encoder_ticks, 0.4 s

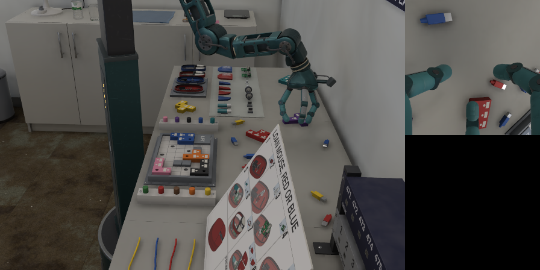R joints 45 20 84 11 -75 118, 391 -368 81, -20 -36 -91, -96 -12 25, 61, tips 0 -39 152, 34 19 152, -33 19 152. Torso joints 756. Base. Camera -278 -1464 687, 27 84 -47, 95 -30 0
2565,2273,3003,2178,1191,3392,61,0,-39,152,34,19,152,-33,19,152,756,0,0,2048

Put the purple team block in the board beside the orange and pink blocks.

2488,2245,3039,2247,1242,3665,60,0,-38,152,33,19,152,-33,19,152,756,0,0,2048
